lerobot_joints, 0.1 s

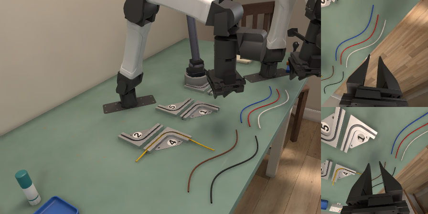R joints 42 20 85 74 88 52, 285 -43 102, -2 4 -100, 18 98 3, 25. L joints 18 8 100 78 88 -6, 288 224 109, -11 -1 -99, 39 92 -5, 25. Camera 889 -368 491, -83 19 -53, 27 96 -8
{"right_j1.pos": 41.7, "right_j2.pos": 20.1, "right_j3.pos": 85.4, "right_j4.pos": 73.7, "right_j5.pos": 87.7, "right_j6.pos": 52.2, "right_grip.pos": 34, "left_j1.pos": 17.6, "left_j2.pos": 8.2, "left_j3.pos": 99.9, "left_j4.pos": 77.8, "left_j5.pos": 87.5, "left_j6.pos": -5.8, "left_grip.pos": 33}

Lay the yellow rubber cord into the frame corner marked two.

{"right_j1.pos": 35.2, "right_j2.pos": 16.7, "right_j3.pos": 90.9, "right_j4.pos": 71.9, "right_j5.pos": 85.5, "right_j6.pos": 50.7, "right_grip.pos": 34, "left_j1.pos": 25.5, "left_j2.pos": 14.0, "left_j3.pos": 94.1, "left_j4.pos": 77.8, "left_j5.pos": 86.1, "left_j6.pos": -13.8, "left_grip.pos": 33}
